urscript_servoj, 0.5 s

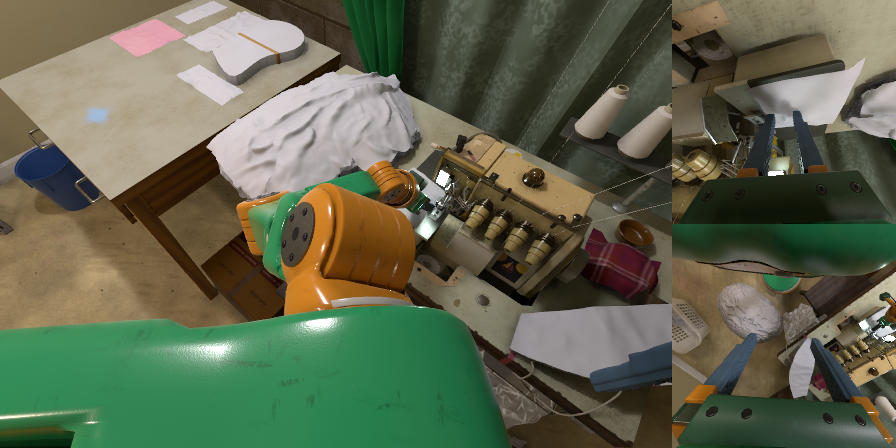R joints 141 -2 -86 82 -39 98 -91, 223 45 1186, 0 0 -100, 0 100 0, 80. L joints 146 146 -146 93 36 -40 14, 279 499 821, 53 37 -76, -58 82 0, 26. Torso joints 842. Camera 55 72 1398, 4 55 -83, 100 -7 0
servoj([2.4630, -0.0304, -1.4995, 1.4236, -0.6850, 1.7068, -1.5897]) # right
rq_move(0) # right
servoj([2.5454, 2.5509, -2.5538, 1.6267, 0.6226, -0.7007, 0.2489]) # left
rq_move(173) # left
set_torso([0.842])

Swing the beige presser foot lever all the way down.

servoj([2.4610, -0.0225, -1.5002, 1.4375, -0.6860, 1.7007, -1.5867]) # right
servoj([2.4083, 2.5209, -2.5125, 1.7538, 0.6265, -0.7206, 0.3547]) # left
set_torso([0.843])
